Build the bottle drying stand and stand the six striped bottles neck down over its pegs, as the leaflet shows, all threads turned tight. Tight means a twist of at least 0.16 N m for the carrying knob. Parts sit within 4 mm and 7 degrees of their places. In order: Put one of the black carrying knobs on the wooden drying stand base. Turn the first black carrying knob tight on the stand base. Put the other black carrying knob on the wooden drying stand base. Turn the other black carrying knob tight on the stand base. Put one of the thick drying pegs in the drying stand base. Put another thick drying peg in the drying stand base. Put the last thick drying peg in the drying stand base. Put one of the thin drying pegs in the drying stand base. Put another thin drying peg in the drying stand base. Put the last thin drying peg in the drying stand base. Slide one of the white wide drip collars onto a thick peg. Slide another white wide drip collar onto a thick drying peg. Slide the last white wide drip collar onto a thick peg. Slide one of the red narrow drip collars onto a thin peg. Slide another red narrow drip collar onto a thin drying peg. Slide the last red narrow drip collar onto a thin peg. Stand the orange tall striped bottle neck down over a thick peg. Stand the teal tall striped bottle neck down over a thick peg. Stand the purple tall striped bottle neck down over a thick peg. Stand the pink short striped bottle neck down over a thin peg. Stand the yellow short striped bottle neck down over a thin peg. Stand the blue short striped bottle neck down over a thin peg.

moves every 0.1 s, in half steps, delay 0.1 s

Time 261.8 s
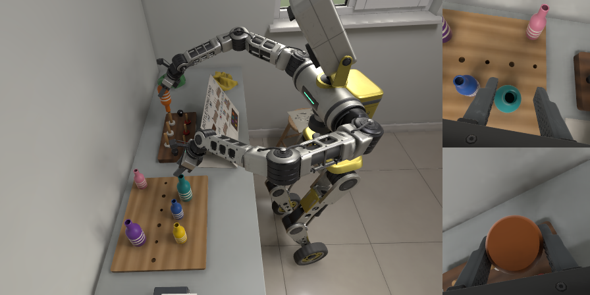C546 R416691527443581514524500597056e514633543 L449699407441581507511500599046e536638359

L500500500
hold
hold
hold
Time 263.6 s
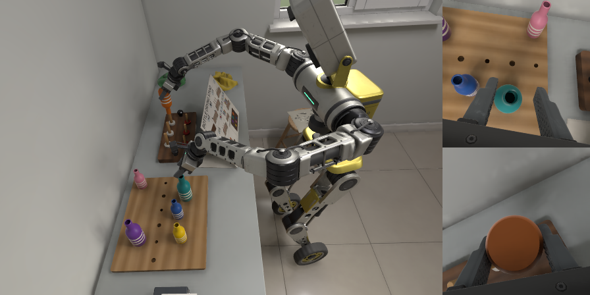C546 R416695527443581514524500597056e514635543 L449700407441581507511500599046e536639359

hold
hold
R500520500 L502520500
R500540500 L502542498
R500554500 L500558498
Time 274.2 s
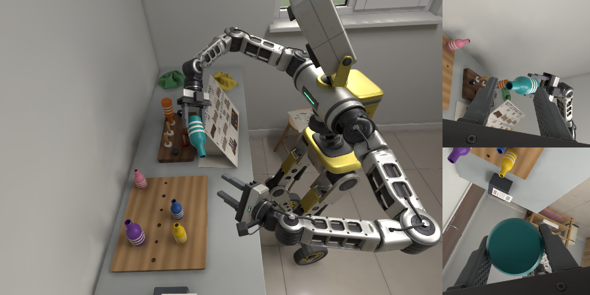C546 R467659425499568427576548544056e507625525 L495655358426513566526415546046e608651319

R447530588533496512500 L502522504463500492500
R447530588535498512500 L504524504463500492500
R447528586535498512500 L504524502465500492500
R449528585533498512500 L504522502465500492500
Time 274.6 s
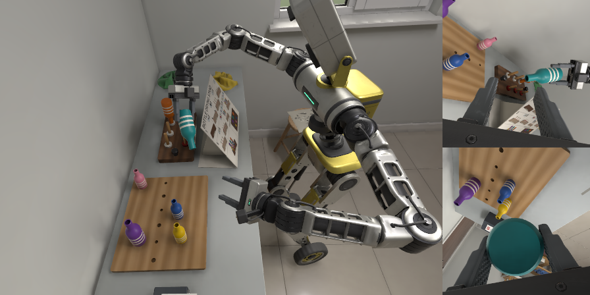C546 R455666444494584446571541557056e508623526 L495660358427534559521429567046e607650318

R449528585533498512500 L504522502464500494500
R447526588535498512500 L504522502464500494500
R447526586535498512500 L504522502463500492500
R447526586533498512500 L504522502463500492500
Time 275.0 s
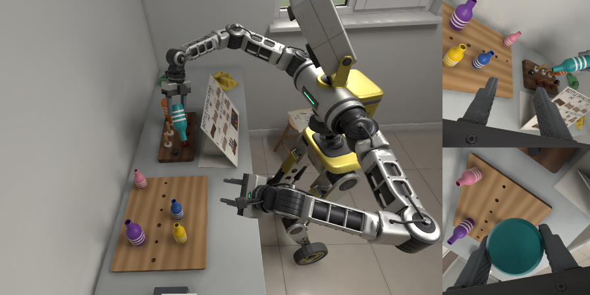C546 R444672463487594469566531568056e508622524 L496665359429553547518449584046e605649318

R447524588533498512500 L504522500466498494500
R447524588535496512500e497496484 L504522500466498494500
R447524588535496512500 L504520500463500492500
R447522588535498514500 L504518500463500492500
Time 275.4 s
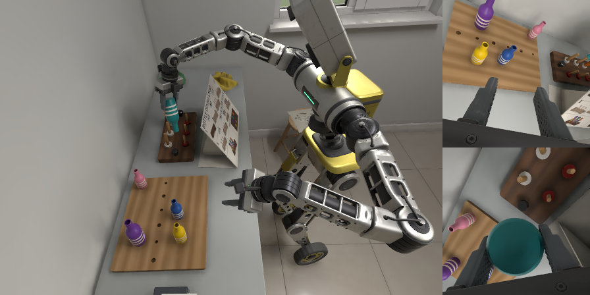C546 R432677482479598494562518576056e507622521 L497669359432567530516473595046e601649318

R447524588533498514500 L504520500465500492500
R447526586533498512500 L504518498468500494500
R451532577531498510500 L504514498474500496500
R460538567527498510500 L502510500480500495500
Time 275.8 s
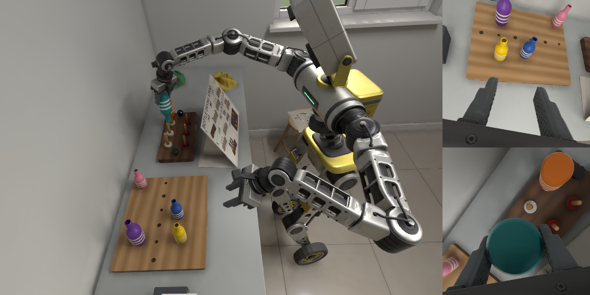C546 R421684501471594517560504580056e504627517 L498673358435575513515495599046e595650319

R475542542516498507500
R489542517506498504500e494532504
R498526502e496520506 L502500500500500500500
hold
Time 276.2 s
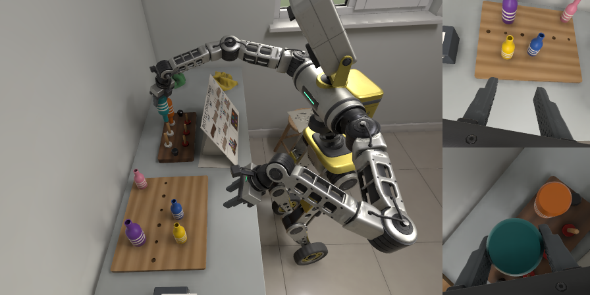C546 R418692507467592524559500581056e503632517 L498674358436576510515500599046e594650319

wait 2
R500500500
hold
R500502500
R502506498502500500500
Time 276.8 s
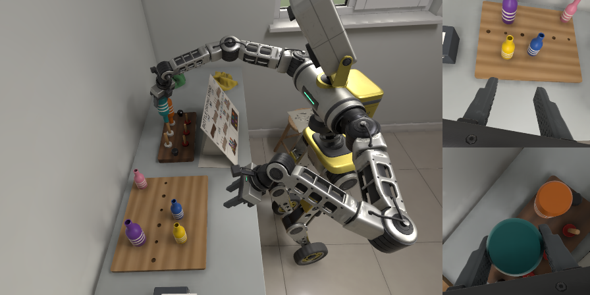C546 R418692507467592523559500581056e503632517 L498673358436576510515500599046e594650319

R502510498
R502512500
R500512500
R500510500
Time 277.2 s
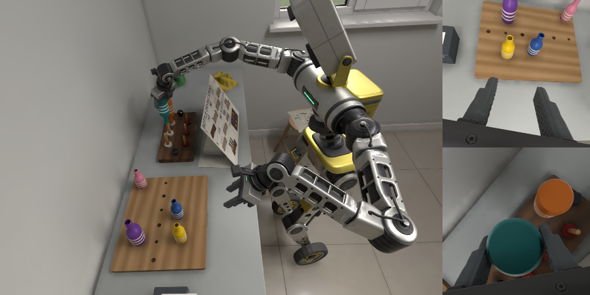C546 R418694506467591524559500581056e503633517 L498674358436576510515500599046e594650319

R500506500
hold
hold
hold
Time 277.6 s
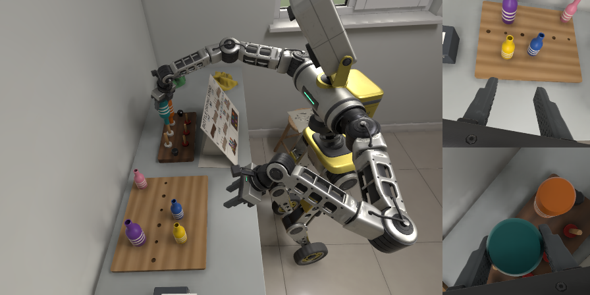C546 R418696507467591524559500581056e503634517 L498674358436576510515500599046e594650319

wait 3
R502496500
hold
R500498500
hold
hold
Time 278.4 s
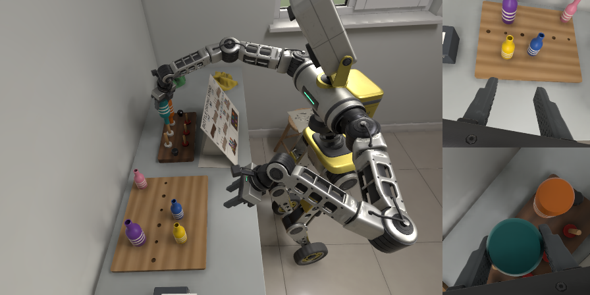C546 R418695507467591524559500581056e503634517 L498674358436576510515500599046e594650319

R500520498
R502540498
R500554500
R500556500
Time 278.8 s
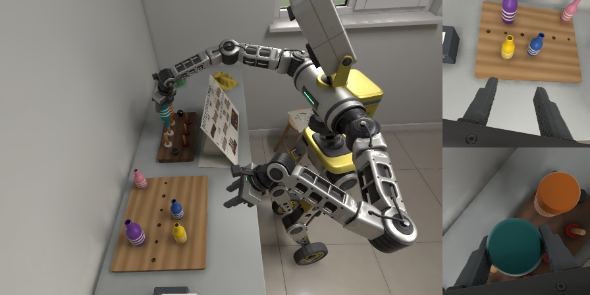C546 R418701506467591524559500581056e503636517 L498674358436576510515500599046e594650319

R500554498
R500544500500500500516
R500524500
hold
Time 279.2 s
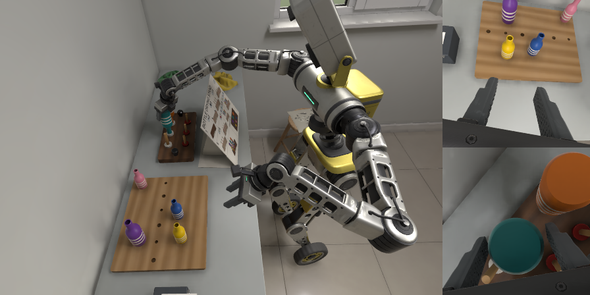C546 R418712506468591524559500581072e502642515 L498674358436576510515500599046e594650319

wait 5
R500502500
hold
hold
hold
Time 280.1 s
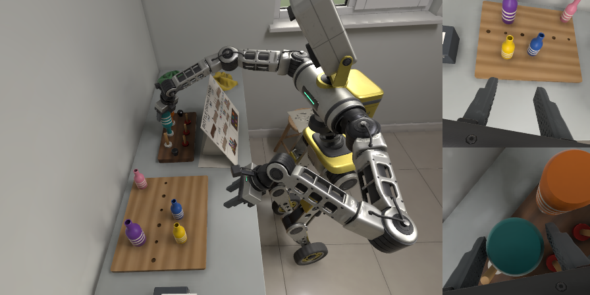C546 R418712506467591524559500581072e502643515 L498674358436576510515500599046e594650319

R500478500
R500452500
R504430500500498502500
R510424495500494502500
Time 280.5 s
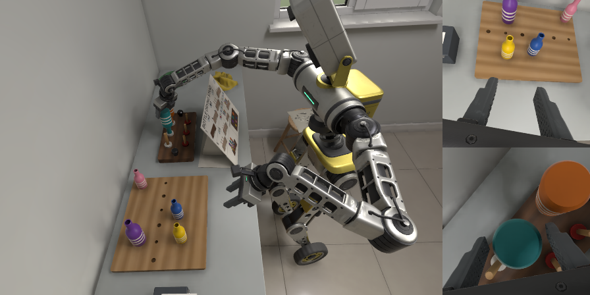C546 R418703506467591524559500581072e502637518 L498674358436576510515500599046e594650319

R521432489500482504500 L500500500
R535448482500472506500
R545466479500466506500
R545476477498464506500
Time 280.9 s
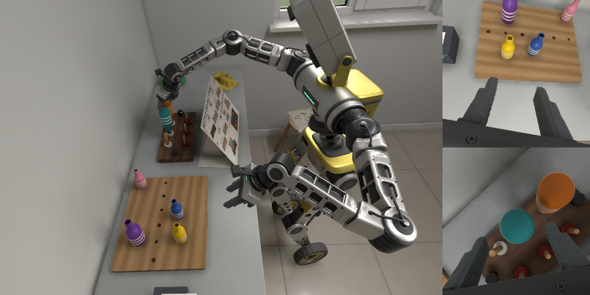C546 R425691503459590517542502591072e508628530 L498674358436576510515500599046e594650319

R545480475499464508500
R545480475499466508500e531498554
R545480475501466508500
R545480475501466508500
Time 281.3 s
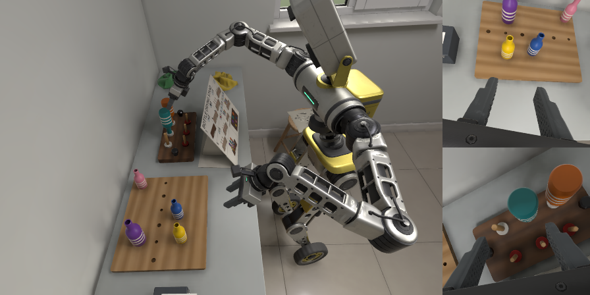C546 R435687498450587505517504598072e515626542 L498674358436576510515500599046e594650319

R546480473501464508500
R547480475499464508500
R547482475499464508500
R547482475500466506500
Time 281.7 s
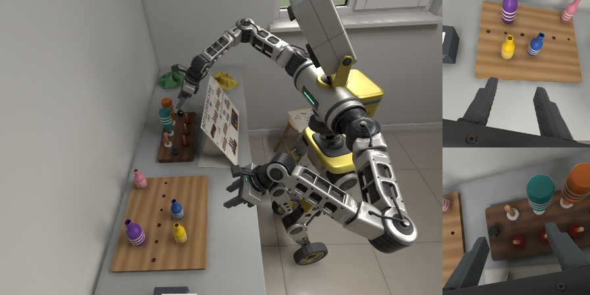C546 R444683493446584492493505600072e521627549 L498674358436576510515500599046e594650319

R547480475500466506500
R547480475501464508500
R547480477499464508500
R549480475499466508500
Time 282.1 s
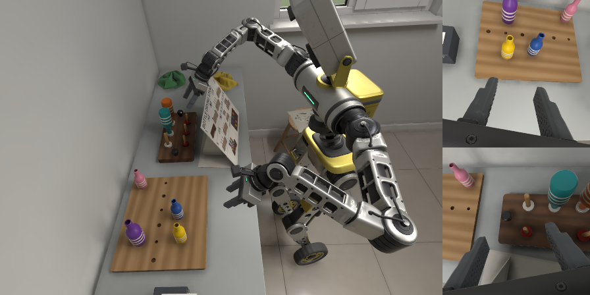C546 R454679487445580478467503594072e527629556 L498674358436576510515500599046e594650319

R549482475500466506500
R545482477500468506500e523504517
R537486482498474506500
R527490486498480504500
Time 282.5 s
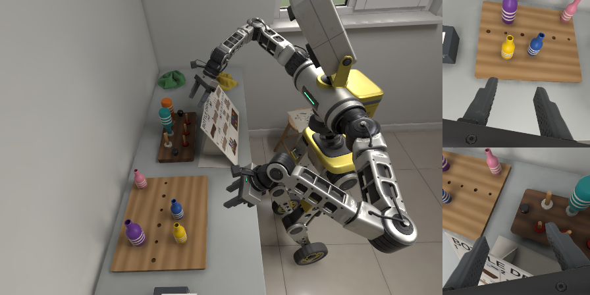C546 R465674482447577463443500582072e534631562 L498674358436576510515500599046e594650319

R514496493500490502500
hold
hold
hold
R500500500 B500500496
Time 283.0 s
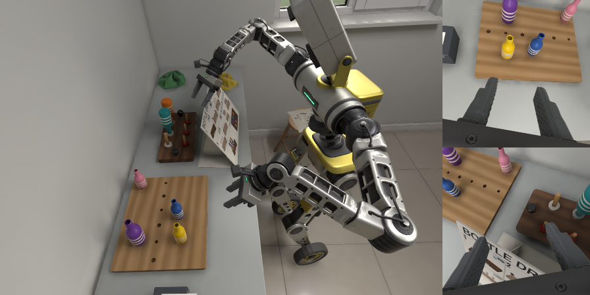C546 R467673481448576461439500580072e535632562 L498674358436576510515500599046e594650319

B500500486
B500500472
R500500502 L498500502 B500500457
R500500504 B500500445
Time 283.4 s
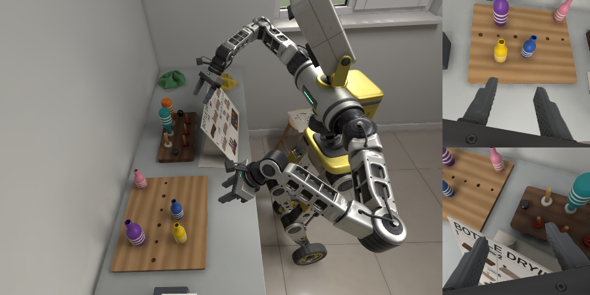C546 R470673491446576465446500584072e544632567 L491674367437576515523500597046e583650320

B500500436
L500500502 B500500431
B500500428
B500500429
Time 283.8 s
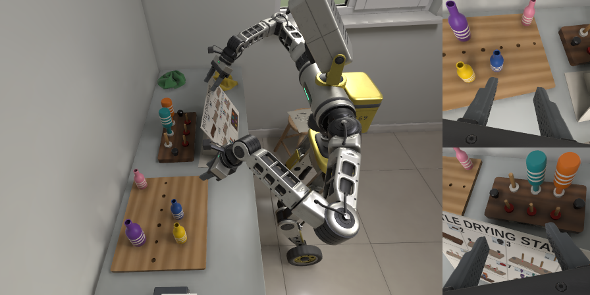C546 R481673517440576477464500593072e570632576 L476674391441576527542500591046e557651326

B500500434
B500500442
L499500498 B500500452
B500500465
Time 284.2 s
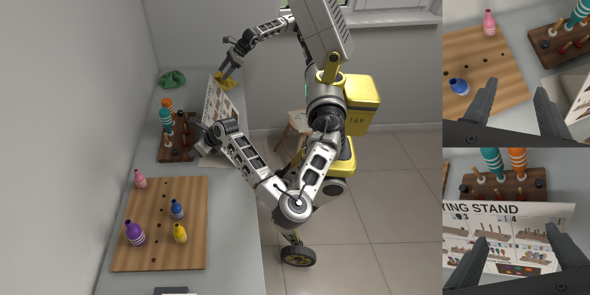C546 R494673536437576487480500598072e589632579 L468674412447576536556500583046e539651334

R499500498 L501500497 B500500480
hold
R498500497 L501500497
hold
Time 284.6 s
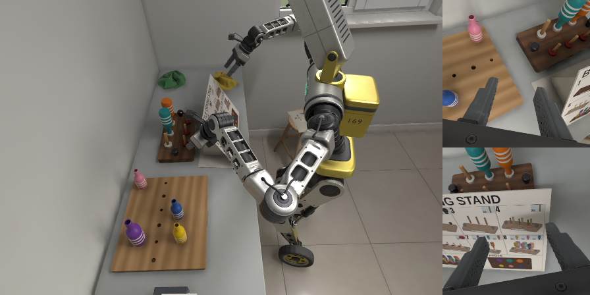C546 R498673541436576490485500599072e597632580 L467674419449576539560500580046e532650338

hold
hold
E504500
E524500
E554501
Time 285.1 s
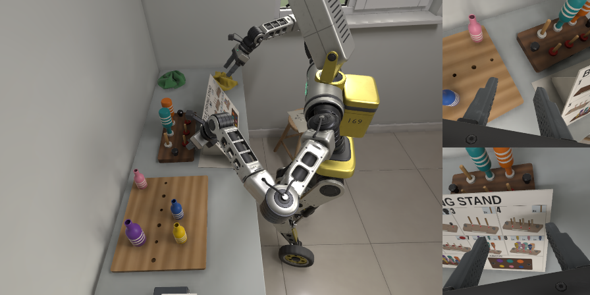C546 R498673541436576490485500599072e597632580 L467674419449576539560500580046e532650338

E589501
E617502
E634502
E638502
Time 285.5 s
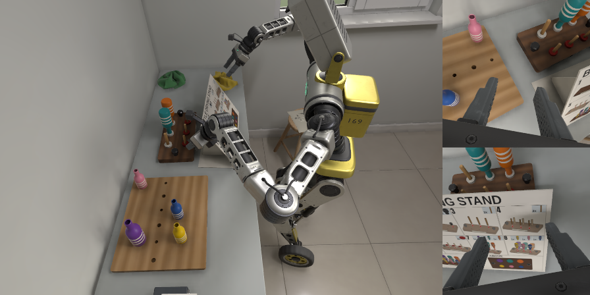C546 R498673541436576490485500599072e597632580 L467674419449576539560500580046e532650338

E627501
E604501
E569501
hold
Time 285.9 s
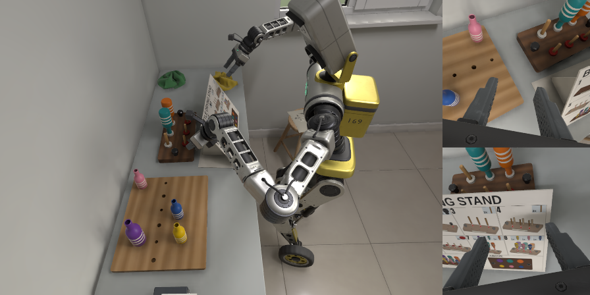C546 R498673541436576491485500599072e597632580 L467674419449576539560500580046e532650338

hold
hold
hold
hold
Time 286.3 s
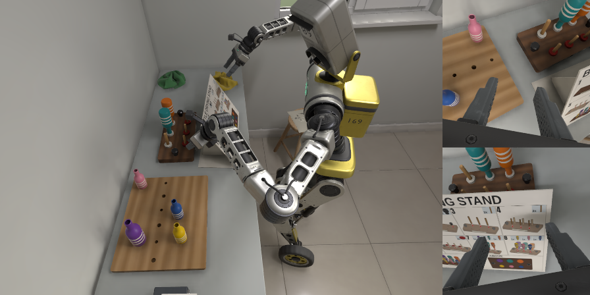C546 R498673541436576491485500599072e597632580 L467674419449576539560500580046e532650338

hold
L497500496500498500500
L484504483500492500500
L465510466501486503500
L445518447500478504500
L431522432500470504500
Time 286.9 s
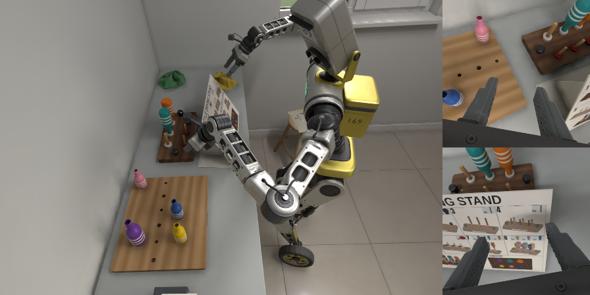C546 R498673541436576490485500599072e597632580 L462675414445576535554500584046e533651337

L423522424500466504500
L422522421502466505500
L424522422502466505500
L423522424501466507500
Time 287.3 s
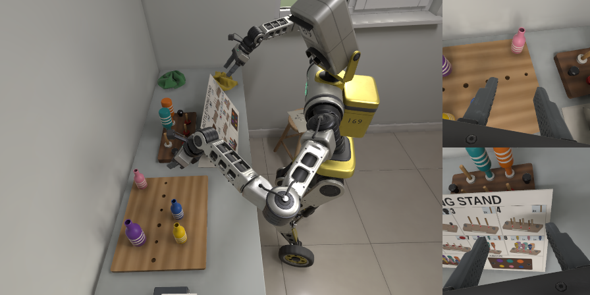C546 R498673541436576490485500599072e597632580 L445680397436573521532501595046e533653338

L423522424499466506500
L426522423500466504500
L426522423502466505500
L425522425501466507500e473508525
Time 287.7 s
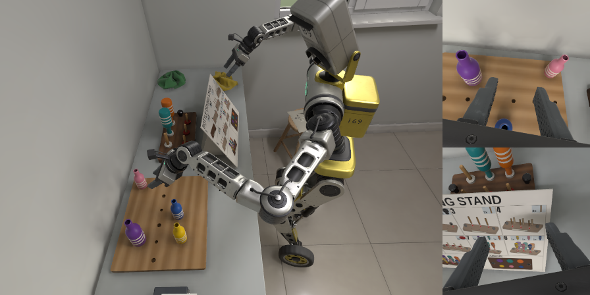C546 R498673541436576491485500599072e597632580 L431684382430571506510501599046e529655340

L427522425499466506500
L429524426499468506500
L436532434500470504500
L446538446500474504500
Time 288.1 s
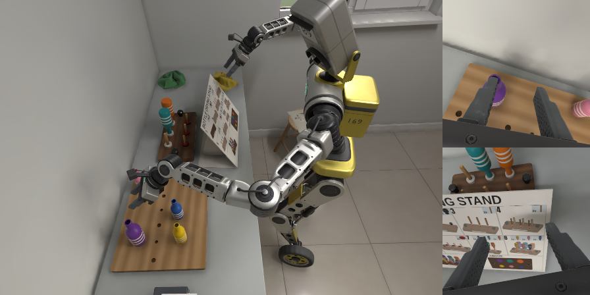C546 R498673541436576491485500599072e597632580 L413691364428568487483501598046e520658350

L467542467500484504500
L486540487
L497526496
L497508501
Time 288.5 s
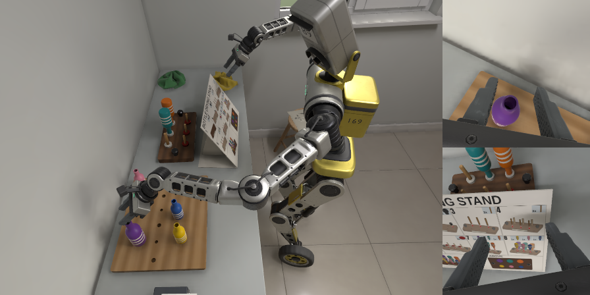C546 R498673541436576491485500599072e597632580 L407699357429567480473500596046e517661354

hold
hold
L499520502500498500500
L499542502
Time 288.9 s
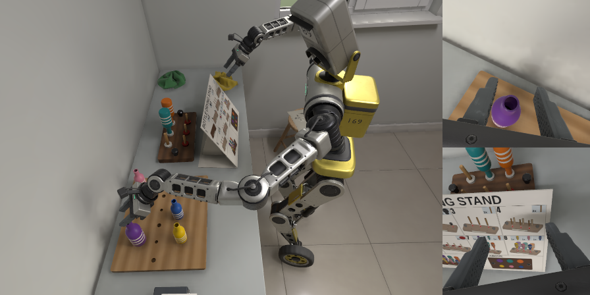C546 R498673541436576491485500599072e597632580 L407700357428567480473500596046e517661354

L499556502
L500556500
L502548501
L500532500
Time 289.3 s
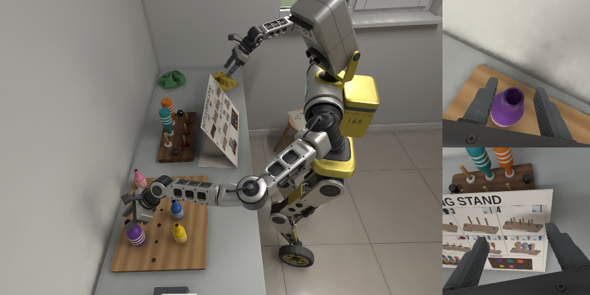C546 R498673541436576491485500599072e597632580 L407712358429567479472500596046e517666357

L500516500
hold
hold
L500500500500500500460
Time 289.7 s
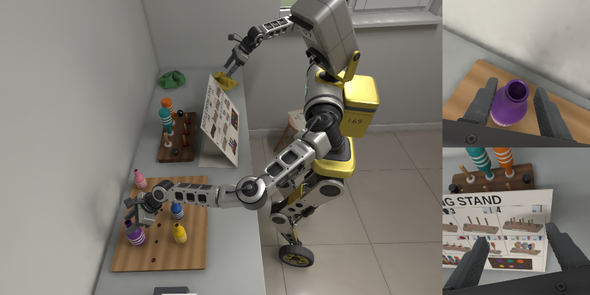C546 R498673541436576491485500599072e597632580 L407715358429567479472500596046e517667358

L500500500500500500460
L500500500500500500460
L500500500500500500490
R498500499 L500496500500500500490
R494498493495504497500 L501478503503500499490
